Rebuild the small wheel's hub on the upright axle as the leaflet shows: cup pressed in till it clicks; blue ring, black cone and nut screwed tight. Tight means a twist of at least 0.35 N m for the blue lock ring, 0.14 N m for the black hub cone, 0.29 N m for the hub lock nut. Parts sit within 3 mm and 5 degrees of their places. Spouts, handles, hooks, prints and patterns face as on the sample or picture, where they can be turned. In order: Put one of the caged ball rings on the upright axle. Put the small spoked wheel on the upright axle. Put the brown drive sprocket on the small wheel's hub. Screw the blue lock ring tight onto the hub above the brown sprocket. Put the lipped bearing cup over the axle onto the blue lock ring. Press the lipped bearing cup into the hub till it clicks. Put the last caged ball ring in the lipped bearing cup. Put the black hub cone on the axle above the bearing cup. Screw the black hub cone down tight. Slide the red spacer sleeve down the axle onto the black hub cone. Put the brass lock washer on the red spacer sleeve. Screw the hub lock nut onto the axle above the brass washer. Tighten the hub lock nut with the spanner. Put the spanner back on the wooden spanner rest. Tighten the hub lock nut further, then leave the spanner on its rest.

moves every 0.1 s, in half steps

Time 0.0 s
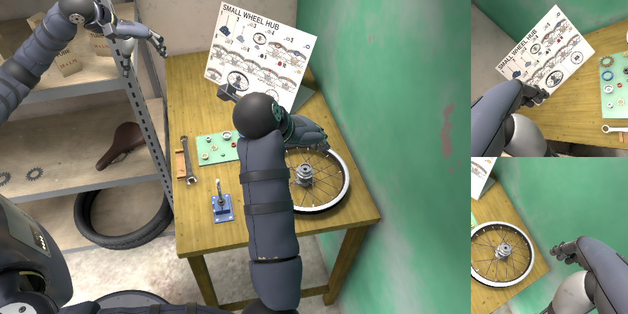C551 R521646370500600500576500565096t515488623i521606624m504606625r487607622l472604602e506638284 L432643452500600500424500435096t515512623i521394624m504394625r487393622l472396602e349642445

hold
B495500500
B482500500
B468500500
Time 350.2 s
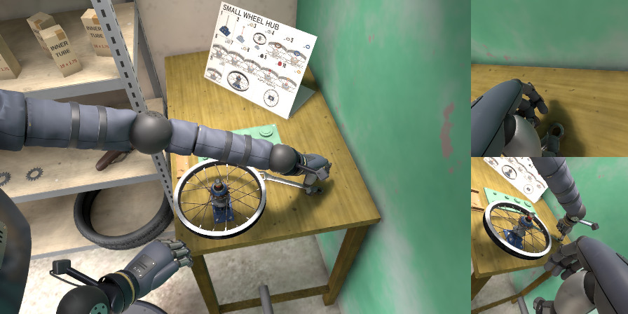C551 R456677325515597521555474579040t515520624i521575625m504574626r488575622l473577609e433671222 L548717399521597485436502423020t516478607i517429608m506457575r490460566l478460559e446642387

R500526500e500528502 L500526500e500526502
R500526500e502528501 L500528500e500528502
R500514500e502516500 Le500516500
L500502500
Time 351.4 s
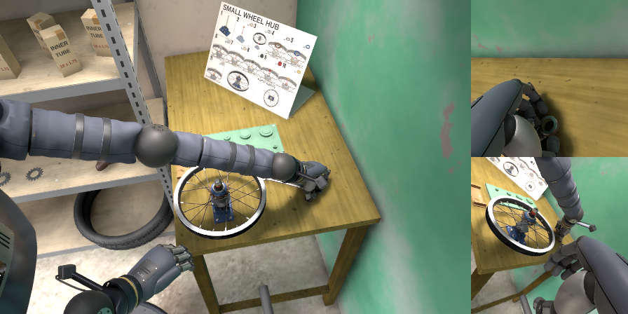C551 R456681325515597521555474579040t515520624i521575625m504574626r488575622l473577609e433676222 L548725399521597485436502423020t516478606i517429608m506457575r490460566l478460559e450645379

hold
hold
Lt501496500i501505500
Lt501495500
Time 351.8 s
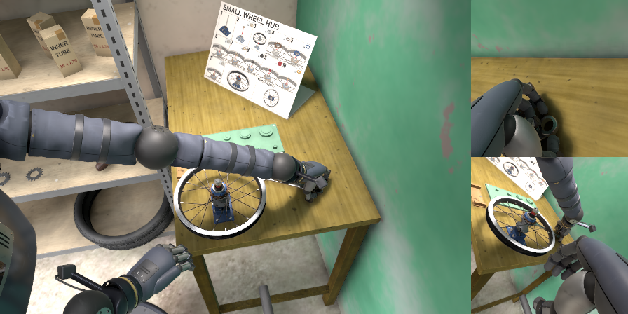C551 R456681325515597521555474579040t515520624i521575625m504574626r488575622l473577609e433676222 L548725399521597485436502423019t517477606i517430608m506457575r490460566l478460559e450645379

Li501505500
Li500505500
Li500505500
Li500501499
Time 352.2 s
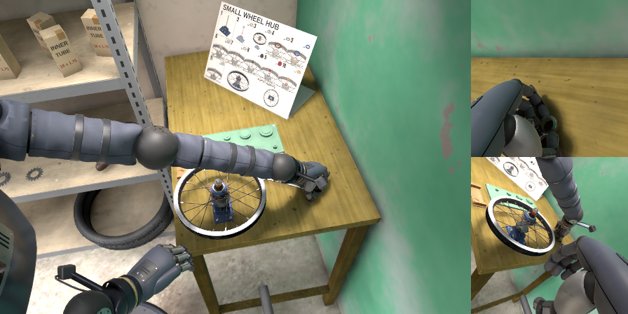C551 R456681325515597521555474579040t515520624i521575625m504574626r488575622l473577609e433676222 L548725399521597485436502423012t518473606i518436608m506457575r490460566l478460559e450645379

Lt500498499i501504498m500500499r500500499
Lt500493497i502508495m500500497r500500497l501500498
Lt500490496i502512494
Lm500500497r500500497l501499497
Lt500488496i502513494m500500497r500500497
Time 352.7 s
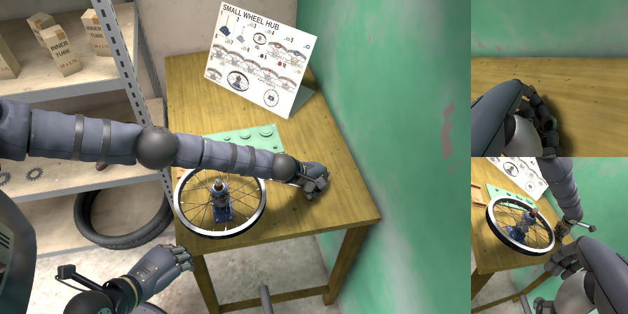C551 R456681324515597521555474579040t515520624i521575625m504574626r488575622l473577609e433676222 L548725399521597485436502423010t518472606i518436608m506457571r490460563l479460557e450645379

Lm500500497r500500497l500500498
Lm500500497r500500497l500500498
R500498500
R500490500e500492500 L500492502t500489495m500500497r500499497l500499498e501490498
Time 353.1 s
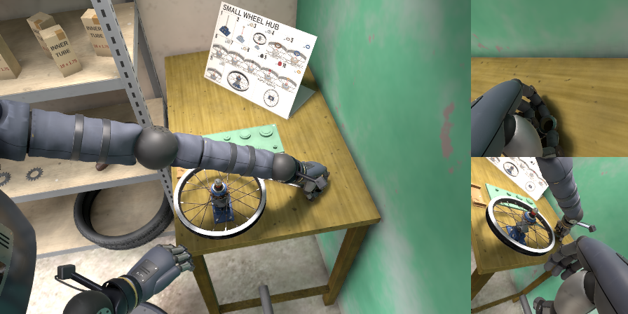C551 R456681324515597521555474579040t515520624i521575625m504574626r488575622l473577609e433676222 L548725399521597485436502423010t518472606i518436608m506457568r490460560l479460554e450645379

R502478501e500478500 L500480502e501478498
R500472502e500472500 L502470500t500490495i502512494m500500497r500499498l500499498e500470500
R498478500e500476500 L500476498t500492496i502510496m500499497r500499498l500499498e500476500
Lt499496497i501507497e500490500
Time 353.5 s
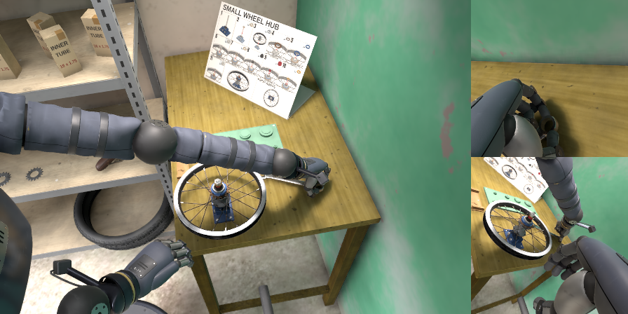C551 R456676325515597521555474579040t515520624i521575625m504574626r488575622l473577609e433671223 L548721399521597485436502423010t518472607i518437608m506456564r490459557l478458552e450640378

L500498500t499494497i501508497r500499499
Lt500493496i502509496m500499499r499498499
Lt500491495i502511495
Lt500490495
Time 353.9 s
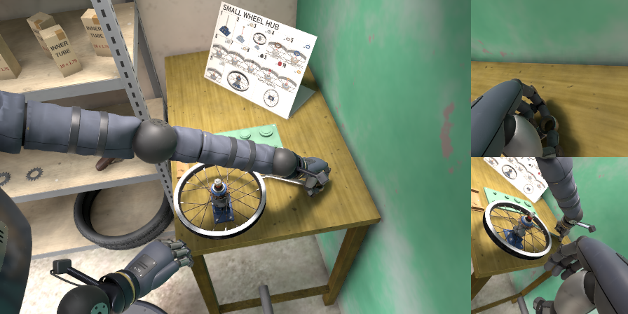C551 R456676325515597521555474579040t515520624i521575625m504574626r488575622l473577609e433671222 L549721399521597485436502423011t518472607i518437608m506455562r490457556l478458551e450640379

L496496501500498500500t500489494i502513493
L487492505
L474488512500496500500
L469486515500494500500
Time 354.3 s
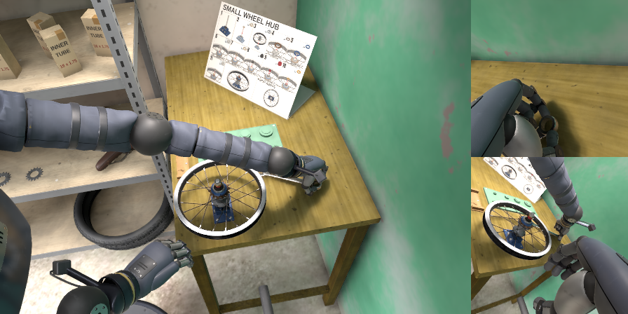C551 R456676325515597521555474579040t515520624i521575625m504574626r488575622l473577609e433671222 L546719400522597486438502422011t518471607i518437608m506455562r490457556l478458551e445643389

L461486519500492500500
L452486521500486502500
L449486526500482502500
L451488528500480502500
